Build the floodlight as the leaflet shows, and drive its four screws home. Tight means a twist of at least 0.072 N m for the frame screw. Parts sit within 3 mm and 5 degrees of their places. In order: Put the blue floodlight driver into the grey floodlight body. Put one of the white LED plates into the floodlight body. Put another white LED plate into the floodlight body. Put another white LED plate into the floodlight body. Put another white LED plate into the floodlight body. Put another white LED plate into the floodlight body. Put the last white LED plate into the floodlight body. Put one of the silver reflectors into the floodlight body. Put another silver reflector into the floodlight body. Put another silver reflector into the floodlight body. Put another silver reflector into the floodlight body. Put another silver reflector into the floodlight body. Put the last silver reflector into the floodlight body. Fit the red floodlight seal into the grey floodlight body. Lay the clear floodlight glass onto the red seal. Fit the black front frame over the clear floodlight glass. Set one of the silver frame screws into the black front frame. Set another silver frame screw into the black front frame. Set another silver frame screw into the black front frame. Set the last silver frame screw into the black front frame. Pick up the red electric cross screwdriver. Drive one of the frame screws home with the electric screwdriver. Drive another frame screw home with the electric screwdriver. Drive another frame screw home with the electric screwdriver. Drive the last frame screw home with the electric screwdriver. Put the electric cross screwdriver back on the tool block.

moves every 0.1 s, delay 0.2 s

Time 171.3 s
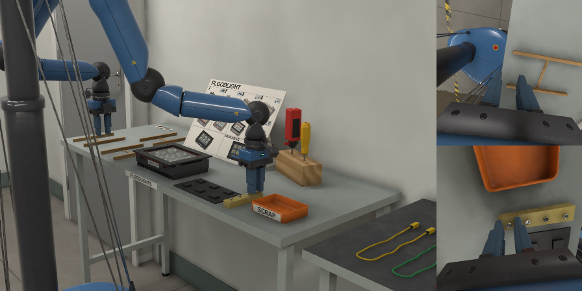C515 R527634622500600500424500435021e449555623 L391618733500600501577500563028e325542690

hold
L500500500
hold
hold
hold
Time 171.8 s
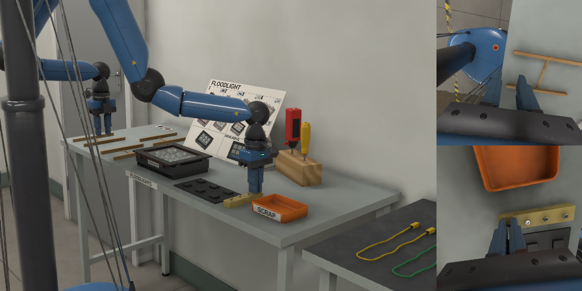C515 R527634622500600500424500435008e449555623 L391618733500600501577500563028e325542690

hold
R500498500
R500495500
R500492500
R498489501
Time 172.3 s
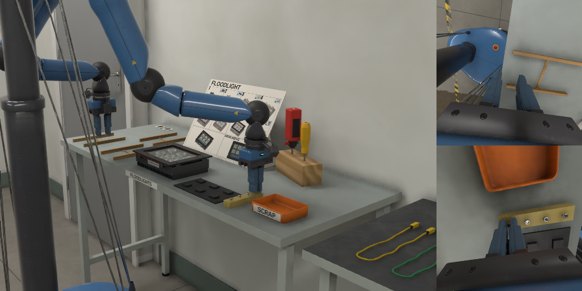C515 R527633622500600500424500435008e449555623 L391618733500600501577500563028e325542690

R494485508
R489483517
R481486528
R474492538
